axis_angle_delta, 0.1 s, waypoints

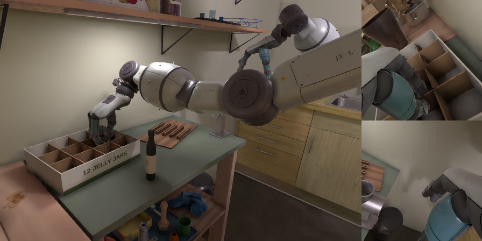R 698 -59 273, 0 0 -100, 100 0 0, 119, tips 21 -14 152, 30 130 154, 6 130 155. L 869 560 58, -2 7 -100, 22 -97 -8, 2, tips 21 -46 152, 30 -68 154, 5 -69 154. Base. Camera 159 853 408, 69 -64 -34, -66 -75 5

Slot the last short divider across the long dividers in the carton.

right position: 0.0 0.0 0.0
left position: -0.1 -0.4 4.7; gripper: 1.7; thumb: 0.0 0.9 0.0; index: 0.0 -0.9 0.0; middle: 0.0 -0.9 0.0
base: 0.0 0.0 0.0
